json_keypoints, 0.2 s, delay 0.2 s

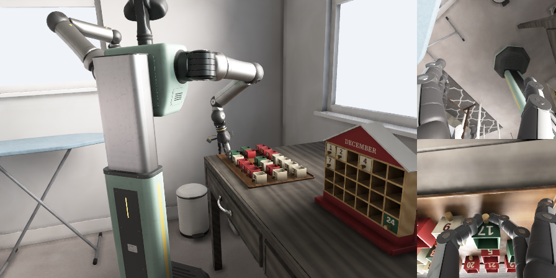R 496 -170 812, 11 -17 -98, 79 62 -2, 6, tips 0 -14 144, 23 89 140, 0 10 146, -23 89 140. L 360 432 1196, 0 0 -100, 0 -100 0, 126, tips 0 76 145, 23 -74 147, 0 -74 147, -23 -74 147. Base. Camera -964 -727 1303, 88 41 -24, 41 -91 -5
{"right": {"points": [482.5, -149.1, 930.0, 485.1, -177.8, 812.7, 505.9, -161.5, 812.2], "thumb": [0.0, -14.2, 144.2], "index": [23.0, 89.3, 139.8], "middle": [0.0, 10.0, 146.2], "ring": [-23.0, 89.3, 139.8]}, "left": {"points": [359.8, 432.3, 1316.2, 359.7, 359.0, 1196.4, 359.6, 505.1, 1196.1], "thumb": [0.0, 75.7, 144.9], "index": [23.0, -74.0, 146.6], "middle": [0.0, -74.0, 146.6], "ring": [-23.0, -74.0, 146.6]}, "base": [0.0, 0.0, 0.000]}

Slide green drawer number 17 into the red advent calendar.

{"right": {"points": [478.9, -153.2, 960.4, 484.1, -180.0, 843.1, 499.9, -167.7, 842.7], "thumb": [0.0, -4.2, 140.2], "index": [23.0, 89.3, 139.7], "middle": [0.0, -5.2, 139.5], "ring": [-23.0, 89.3, 139.7]}, "left": {"points": [359.8, 432.1, 1315.9, 359.7, 358.9, 1196.1, 359.7, 505.0, 1195.8]}, "base": [0.0, 0.1, 0.000]}
